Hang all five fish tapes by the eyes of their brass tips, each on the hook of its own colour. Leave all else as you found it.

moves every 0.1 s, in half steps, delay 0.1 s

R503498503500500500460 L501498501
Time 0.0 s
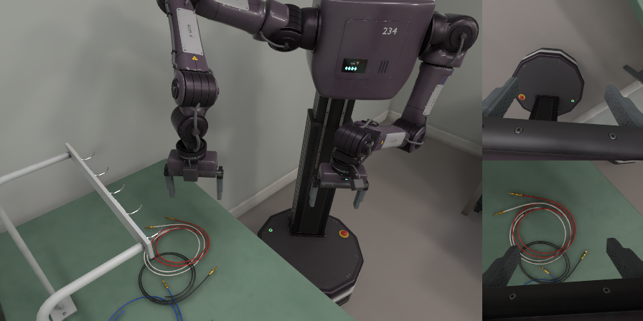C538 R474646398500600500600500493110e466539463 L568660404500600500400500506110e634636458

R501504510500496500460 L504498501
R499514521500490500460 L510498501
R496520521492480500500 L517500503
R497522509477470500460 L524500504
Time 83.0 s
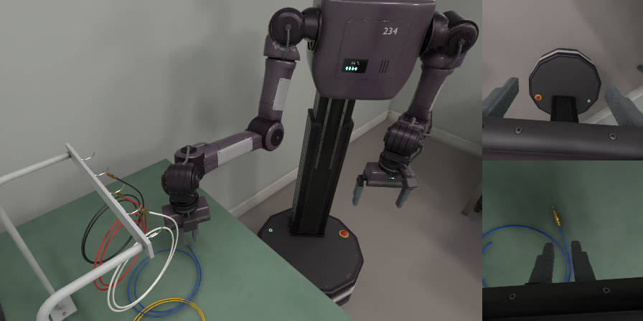C538 R469677387500600500594500535022e523633454 L598660405500600500400500507110e647639474

R494508514507486504493
R489518526516474507500
R486524528517472508500
R487526524513476507500
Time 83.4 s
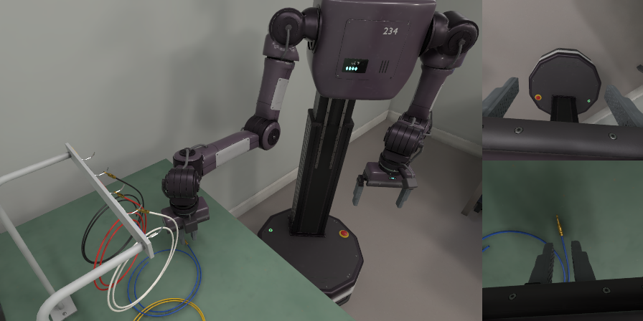C538 R467680390495600508587500548022e519633457 L598660405500600500400500507110e647639474

R493524516507484504500
R499520507
R503516503
R501512501500500500500
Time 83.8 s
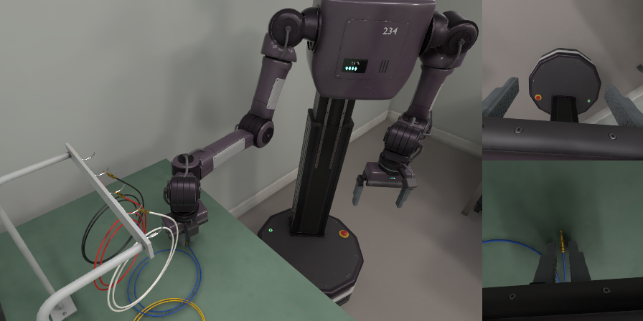C538 R466686392493599511584500555015e516633459 L598660405500600500400500507110e647639474

R501506501
hold
hold
R501498501500500500485
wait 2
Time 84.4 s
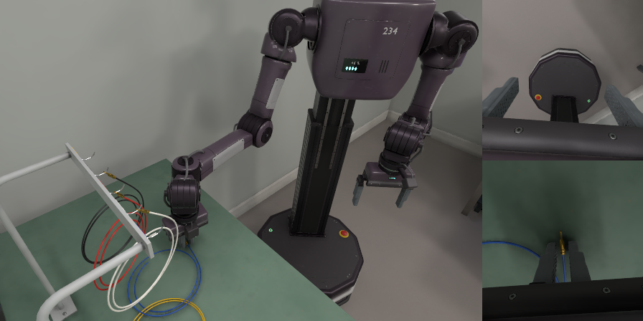C538 R466687392493599512584500555015e515633459 L598660405500600500400500507110e647639474

hold
hold
hold
R504490513499498501500
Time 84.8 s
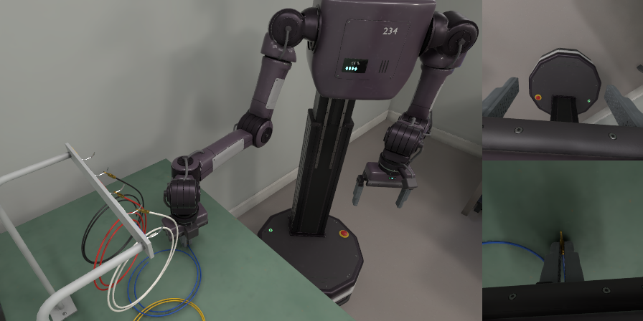C538 R466687392493599512584500555005e515633459 L598660405500600500400500507110e647639474

R506474531497492506500
R502462558494482511500
R495460585490470518500
R488460603489464523500
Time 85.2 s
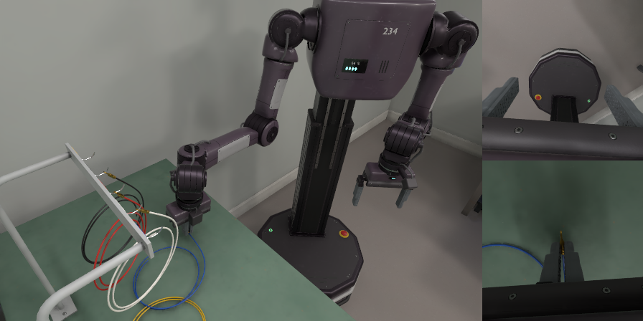C538 R465680404483598505575510565005e523637470 L598660405500600500400500507110e647639474

R481462610490462524500
R477466612492462526500
R472470613493464524500
R472474613494468523500
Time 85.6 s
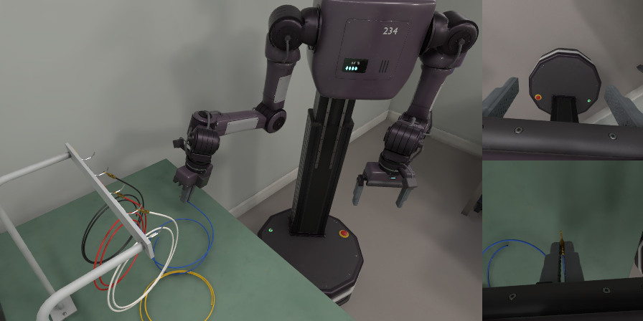C538 R460672428465593491550527582005e530637495 L598660405500600500400500507110e647639474

R475478613494474520500e494436671
R474480615493476518500e522420657
R471482615492480517500e540414630
R471482612492484514500e549418599
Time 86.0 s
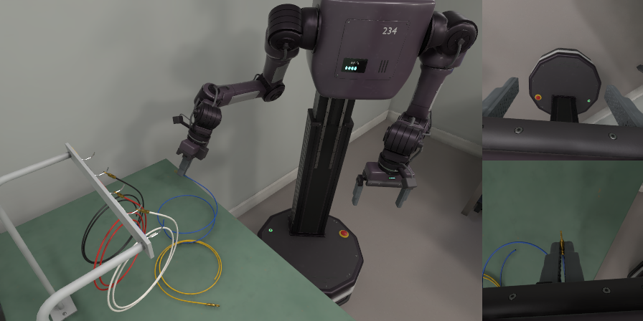C538 R454669454455587479530536588005e534621529 L598660405500600500400500507110e647639474

R472484602492486511500e551432565
R476486584487488507500e547456535
R482486561484492501500e540486508
R493482530482496499500e521502493
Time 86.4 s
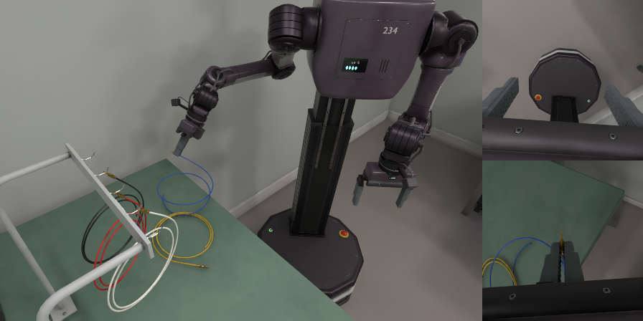C538 R449665472453582468520546587005e544611538 L598660405500600500400500507110e647639473

R504476487476498493500e501508493
R514472443473496487500e477514492
R522470407473496485500e459522485
R526474385473494482500e446528478
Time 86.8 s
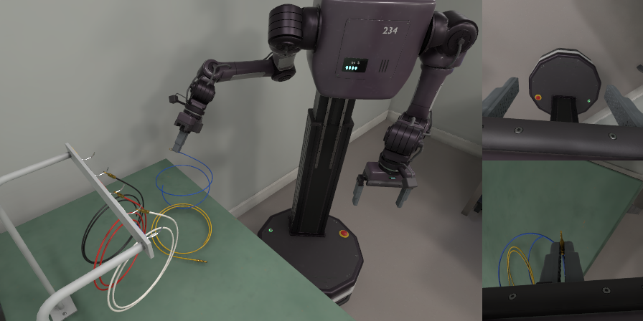C538 R451660461460578451522560577005e541614536 L598660405500600500400500507110e647639473

R526480377473492479500e436534468
R525484373476490479500e430532462
R526488374477490480500e432526461
R532488377477488483500
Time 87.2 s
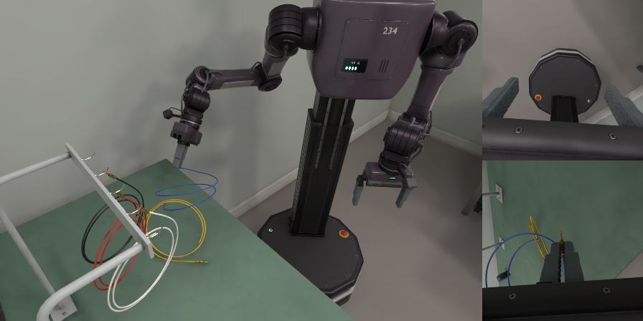C538 R456657433476572435528569567005e526621528 L598660405500600500400500507110e647639473

R539486381479488487500
R546480397482492496500
R550472421486496503500
R552468447490500507500
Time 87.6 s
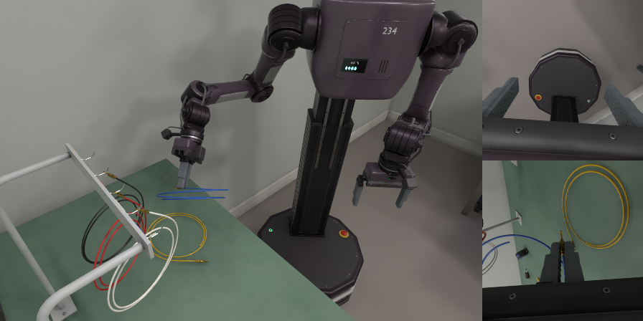C538 R465653410484564425527576559005e522627519 L598660404500600500400500507110e647639474

R545472471494502509500
R531478489497502509500
hold
R503498500499500501500
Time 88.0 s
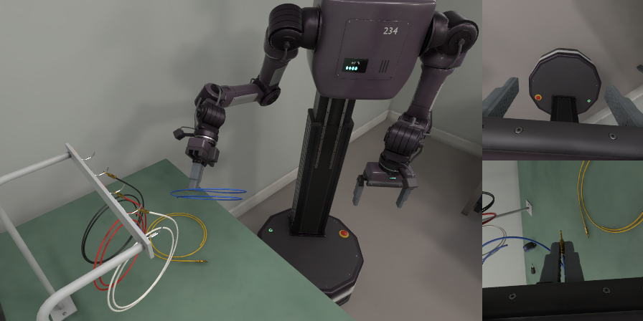C538 R472648406479561423523579556005e527628518 L598660405500600500400500507110e647639474

hold
hold
hold
R508482497497506494500
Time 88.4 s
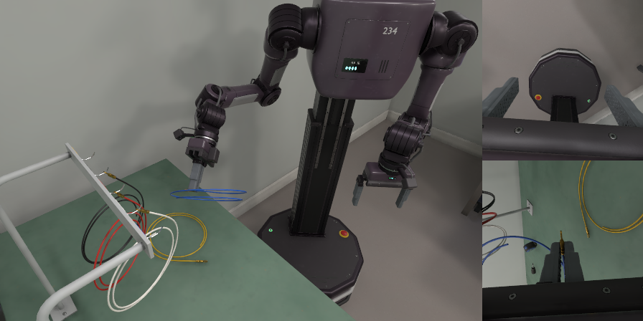C538 R471649405480560423523579556005e528628518 L598660405500600500400500507110e647639474

R513466487494514483500e500512477
R520454474489526469500e507520462
R525450463481540456500e517524452
R527448456477546449500e527528445
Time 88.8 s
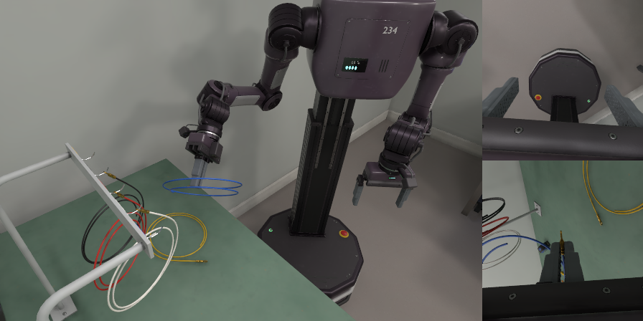C538 R475640400477558422551576542005e530632511 L598660405500600500400500507110e647639474

R525448455474548449500e535526436
R524450450473548448500e548522432
R521454450471548446500e560516433
R520456452469546449500e565508443
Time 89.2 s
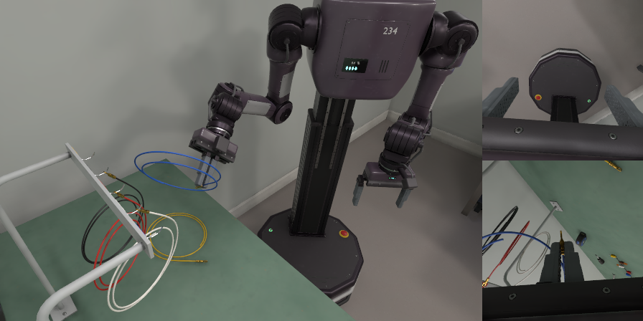C538 R480629388470552420586552502005e540637496 L598660405500600500400500507110e647639474

R517456452469544452500e532502476
R514458452467544454500e500500494
R511462455467544454500e487502490
R508466455464544454500
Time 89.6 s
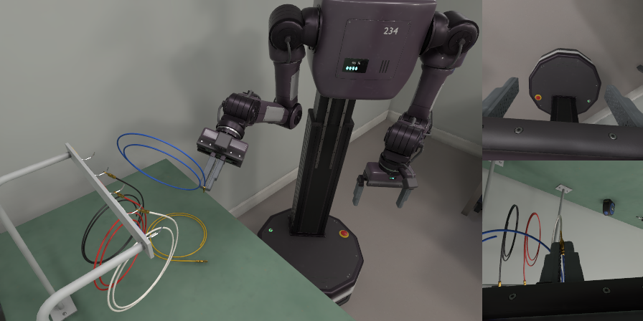C538 R483621377462545420592513463005e544638491 L598660405500600500400500507110e647639474

R507466453462544454500
R505468452459544454500
R504466450456544456500e518498419
R501464450453544456500e512496422
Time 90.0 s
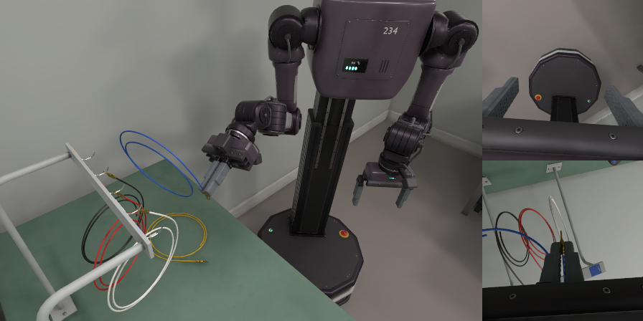C538 R484613366450536421572467439005e544638477 L598660405500600500400500507110e647639474

R500464452452544458500e498492428
R498464453447542459500e501490434
R496466453443540464500e498488436
R494466455442538468500e493486439
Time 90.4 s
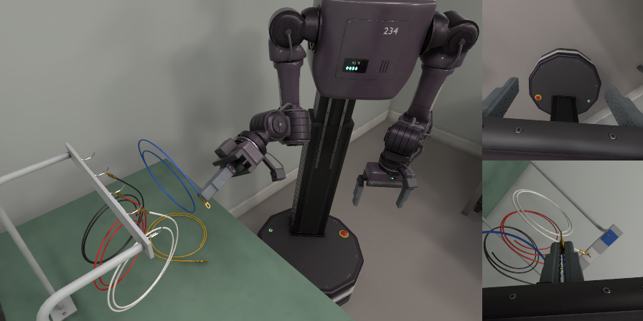C538 R483606354434523428534425444005e545636463 L598660405500600500400500507110e647639474

R491464455439536471500e494480438
R491462455436534473500e488478435
R488462458435534478500e495472431
R484462459433534485500e512462425
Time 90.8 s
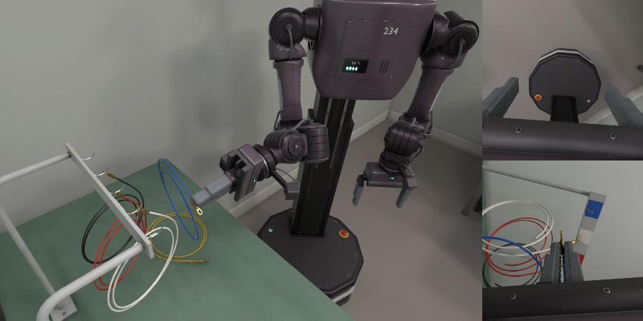C538 R481598344419506442506402481005e543631449 L598660405500600500400500507110e647639474

R484460459435536495500e522450418
R486460463449536509500e515438411
R484460470470538521500e511424409
R484470479483532523500e508422421
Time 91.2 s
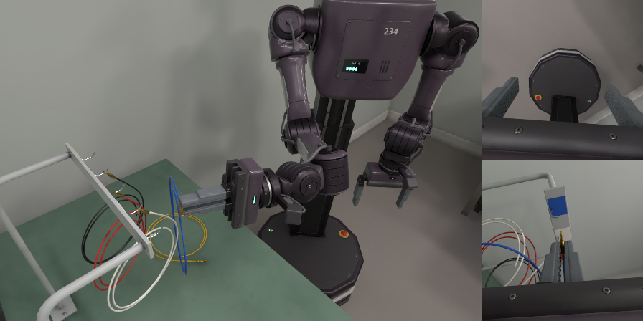C538 R476590335407483468512402517005e546618430 L598660405500600500400500507110e647639474

R487484485490522516500e501432439
R490500490496512510500
R490510493
R493510499500500500500
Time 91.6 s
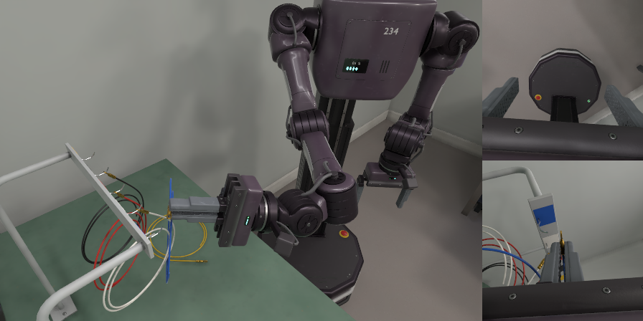C538 R474589332406473480523405520005e546608421 L598660405500600500400500507110e647639474

hold
R500500503
hold
hold
R497502503
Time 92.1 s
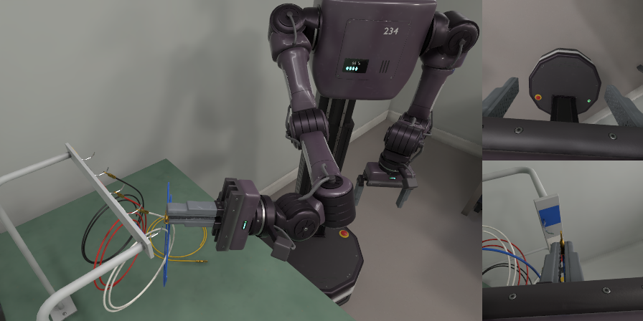C538 R473590331406474479522404520005e546608421 L598660405500600500400500507110e647639474

R493506499
R491508497
R494506500
R494506500497500503500
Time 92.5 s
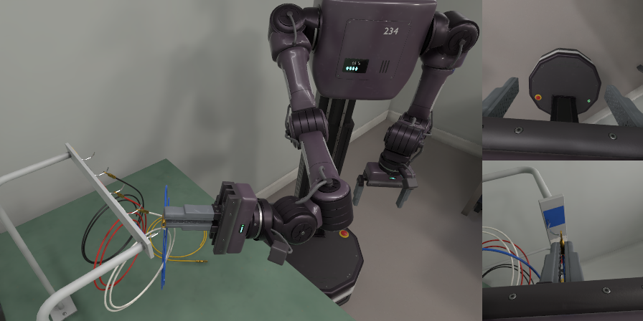C538 R472592331406474479522404520005e545607420 L598660405500600500400500507110e647639474

R496508499493500507500
R496506499489500511500
R497502500489500511500
R499500501493500507500
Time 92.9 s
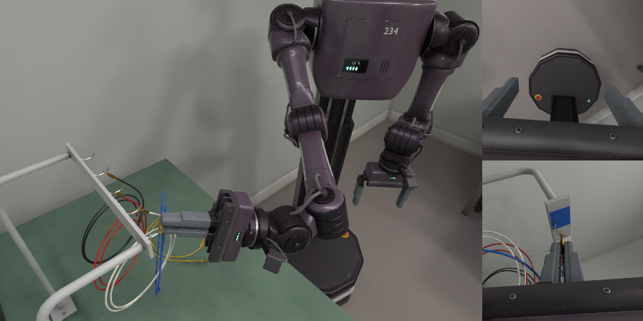C538 R471594330408467481528407525005e543602417 L598660405500600500400500507110e647639474

hold
R501498504
hold
hold
hold
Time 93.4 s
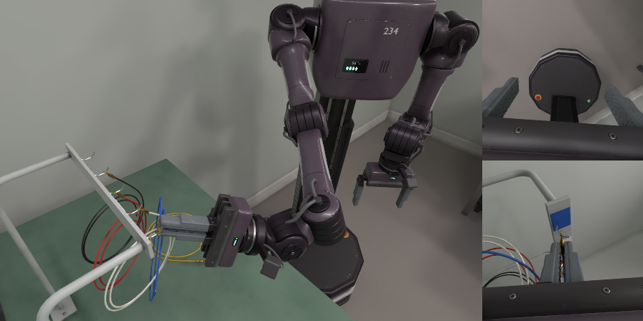C538 R470594329408464482530409527005e543601416 L598660405500600500400500507110e647639474

hold
R501498507
R500498508
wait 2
R501498504500500500517
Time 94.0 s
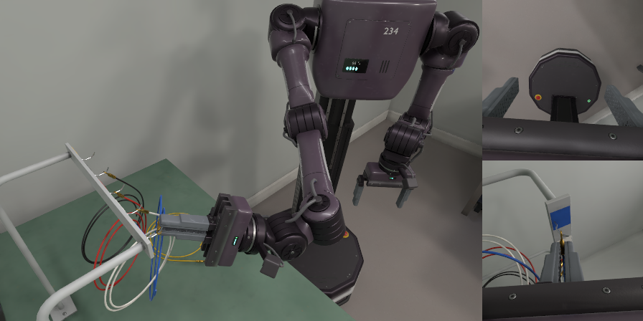C538 R470594330408464482530409527005e543602417 L598660405500600500400500507110e647639474

hold
hold
hold
hold
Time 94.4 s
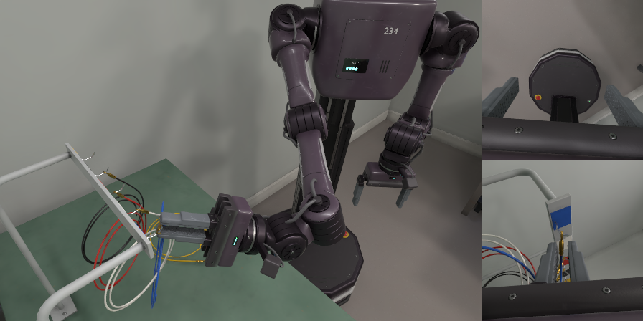C538 R470594330408465482530409527022e543602417 L598660405500600500400500507110e647639474

hold
R501494507
R513500510
R530510513
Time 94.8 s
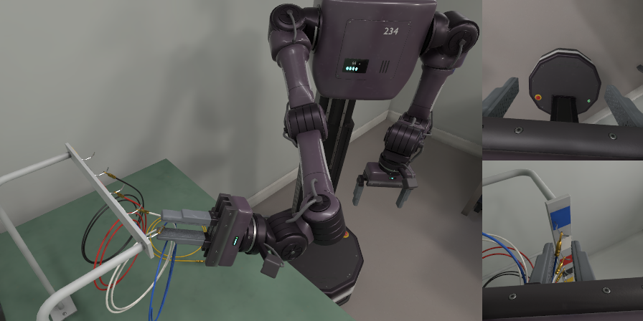C538 R471594330408465482530408527022e544603417 L598660405500600500400500507110e647639474

R538514518504498501500
R537514525510494499500
R527516530518486496500e489586568
R516518530525480494500e469592585
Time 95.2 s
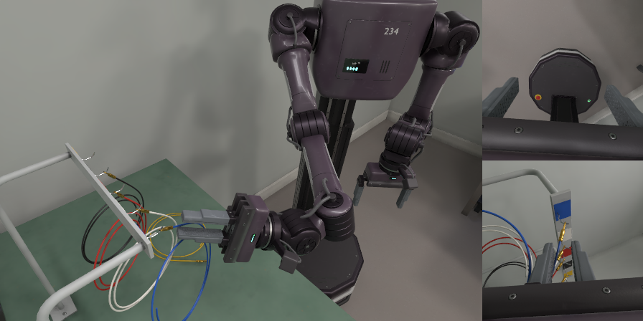C538 R479598334409468474527406521022e545615427 L599660405500600500400500507110e647639474

R510522530530476493500
R510524532534472491500
R512538542541464490500
R513554555544458487500
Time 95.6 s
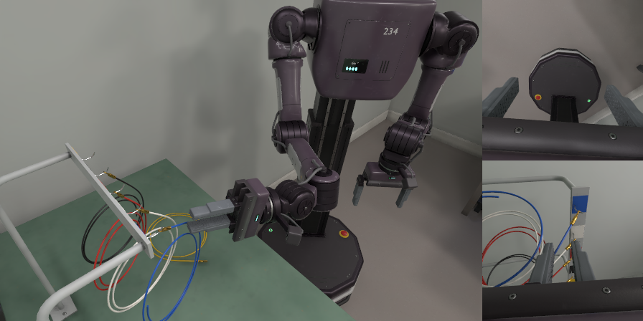C538 R481606341416485448517402500022e538632450 L598660405500600500400500507110e647639474

R512572562545458486500
R510586564545460486500e450524625
R506600562545464483500e453510613
R500608559545472480500e464500594
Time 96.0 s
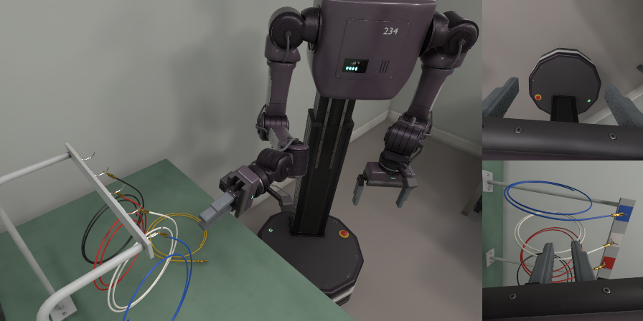C538 R484625355436517425510405469022e528638478 L598660405500600500400500507110e647639474

R495614554548480477500e475496565
R490614550554484474500
R489610545559486471500
R486602543561488470500
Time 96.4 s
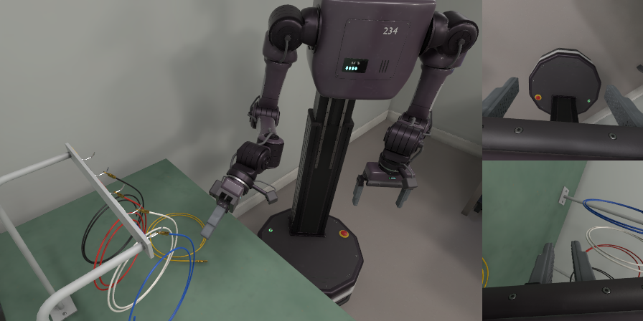C538 R482650366453558433500424435022e525638487 L598660405500600500400500507110e647639474

R483592540565488469500
R483582537568486469500
R483566531565484466500
R486552528561482467500
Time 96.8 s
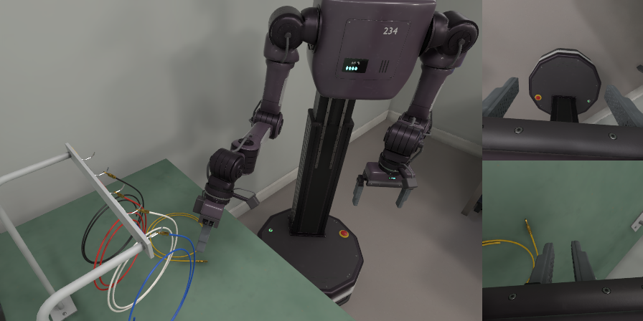C538 R477669373478592467494465407022e527638472 L598660405500600500400500507110e647639474

R490536524552486470500
R490524521542494474500
R492518514527498481500
R496514510516500490500
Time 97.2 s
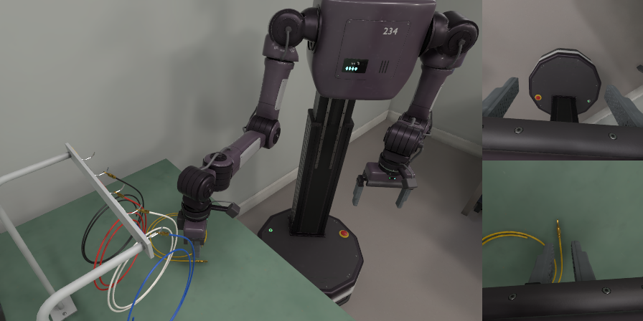C538 R475676377498600496498496400022e521634457 L598660405500600500400500507110e647639474

R500506506507500496500
hold
R501498501
hold
hold
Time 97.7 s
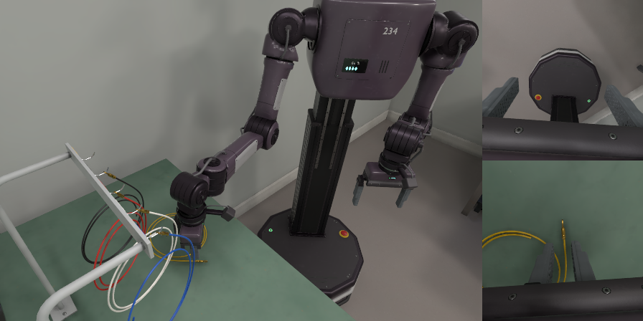C538 R474677378500600500498500400022e520633456 L598660405500600500400500507110e647639474

hold
R503496500
hold
R503498500
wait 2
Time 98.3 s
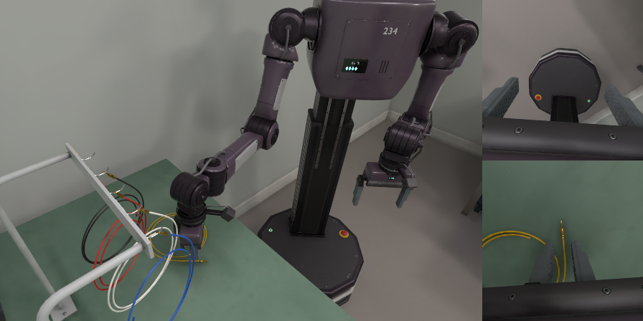C538 R475677377500600500498500400022e520633455 L598660405500600500400500507110e647639474

hold
R504518501500502500493
R504540501
R504540501
R504526501
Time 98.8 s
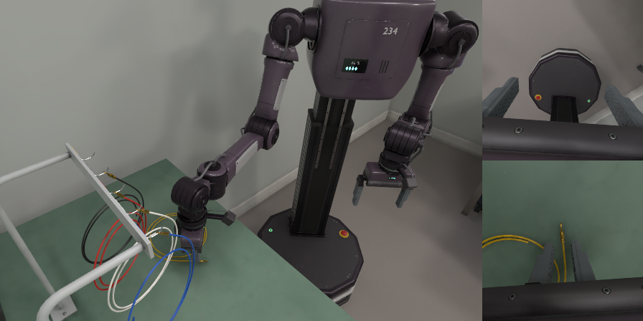C538 R475682377500600500497500400022e520633456 L598660405500600500400500507110e647639474

R503518503
R501514501
R501508501
hold
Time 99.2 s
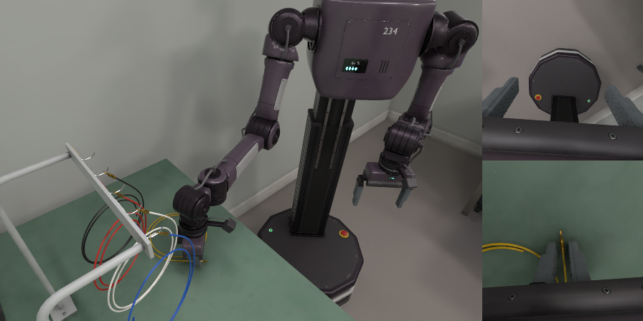C538 R475687377500600500497500400015e521633456 L598660405500600500400500507110e647639474

R501498501
hold
R501498501500500500485
hold
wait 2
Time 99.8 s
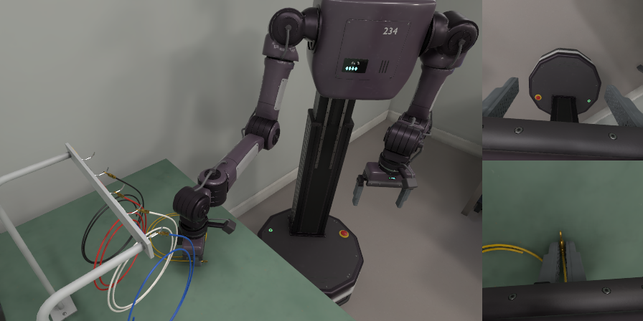C538 R475687377500600500497500400005e521633456 L598660405500600500400500507110e647639474

R501494501
R503476503
R500454503497500503500
R489438509487500513500
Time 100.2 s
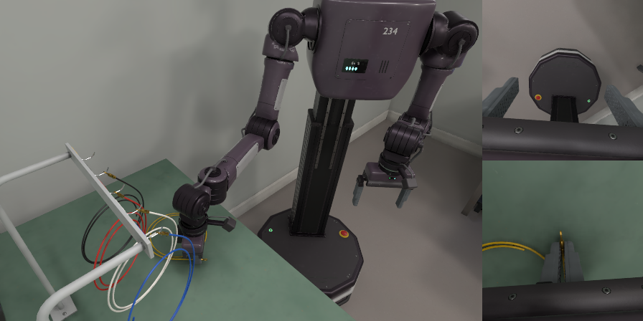C538 R475682377499600499497499400005e521633456 L598660405500600500400500507110e647639474

R479430516477500523500
R470424519463502534500
R462416519452504546500
R459408519448508547500
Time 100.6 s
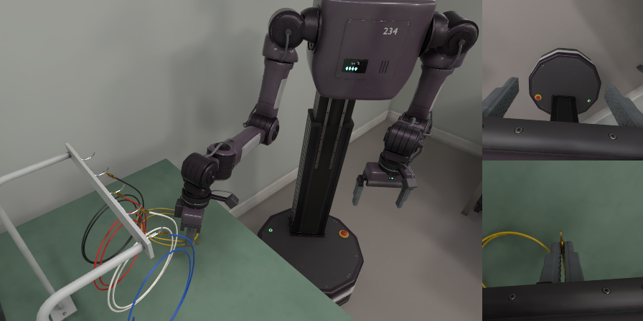C538 R468666381474593474499473404005e522637473 L598660405500600500400500507110e647639474

R460404517445512544500
R460402512442516541500e475488605
R462396510441516540500
R462390507441516537500
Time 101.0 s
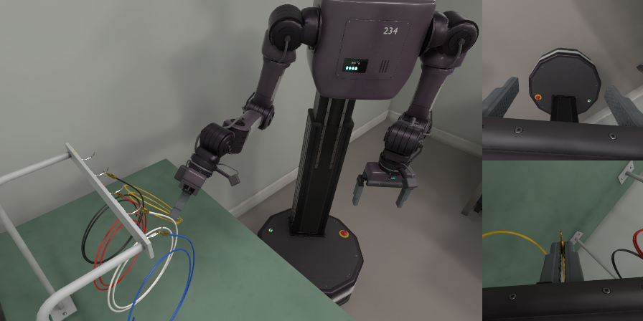C538 R459644383445562445504436423005e519635495 L598660405500600500400500507110e647639474

R462386502444518534500
R462384496448528530500
R462386493449538526500
R462396490452548523500
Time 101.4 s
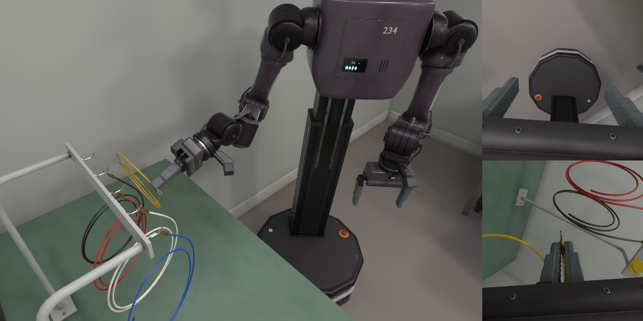C538 R451619383423523441509412453005e516635493 L598660405500600500400500507110e647639474

R466408492453556519500
R472418492455560517500
R475424494453560519500
R475430497451556521500e556470355
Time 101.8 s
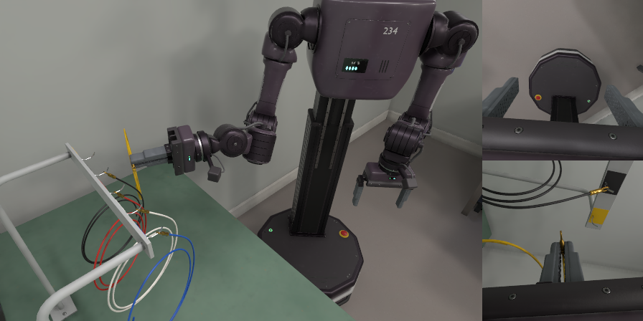C538 R443601381403496475509402483005e523636463 L598660404500600500400500507110e647639474

R476436499451550521500e576456361
R482448496453538519500e557448382
R483458494459526516500e532448411
R482474493470512510500e515462442
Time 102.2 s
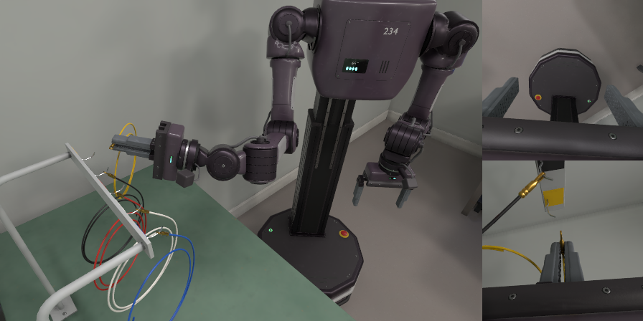C538 R438590380403479510522403513005e534626438 L598660404500600500400500507110e647639474

R480490492480500506500e505476469
R483504492490498501500
R490512493497498500500
hold
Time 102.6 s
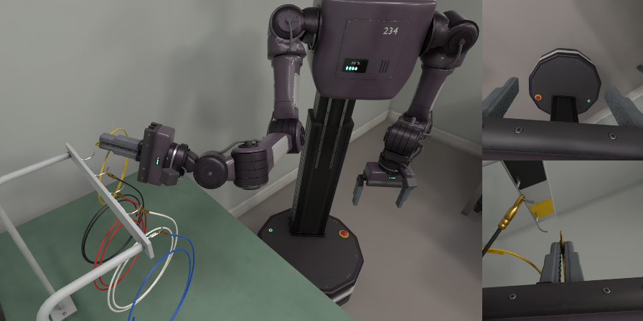C538 R434590377403478512524405522005e535622434 L598660405500600500400500507110e647639474

R501502499
R501498501
hold
hold
